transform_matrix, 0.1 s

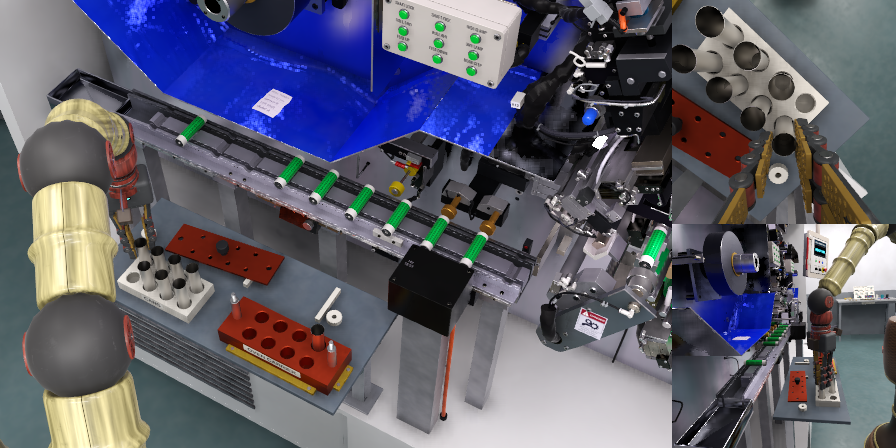R 399 584 88, 0 -1 -100, -88 48 0, 23. Base. Camera -29 -457 1428, 42 47 -78, 73 -68 -2
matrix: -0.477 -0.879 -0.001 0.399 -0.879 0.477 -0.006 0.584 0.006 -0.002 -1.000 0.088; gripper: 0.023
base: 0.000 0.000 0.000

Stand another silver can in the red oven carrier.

matrix: -0.477 -0.879 -0.001 0.399 -0.879 0.477 -0.006 0.584 0.006 -0.002 -1.000 0.095; gripper: 0.019
